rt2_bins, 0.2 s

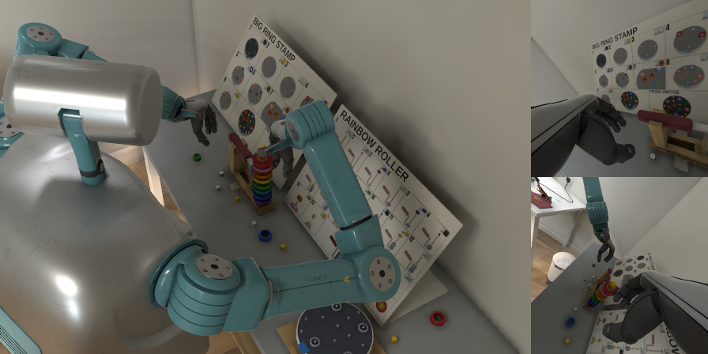R 449 -72 1086, 0 0 -100, 57 82 0, 40, tips 15 19 124, 24 74 125, 6 74 126. L 521 233 931, 15 -27 -95, -87 -49 0, 32, tips 15 -23 124, 24 -71 125, 6 -70 125. Base. Camera -254 -628 1975, 53 45 -72, 66 -75 1

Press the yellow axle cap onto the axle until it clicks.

1 128 128 128 128 128 128 149 128 128 128 128 128 128 128 128 128 128 128 128 128 128 128 169 128 128 128 128 128 128 128 128 128 128 128 128
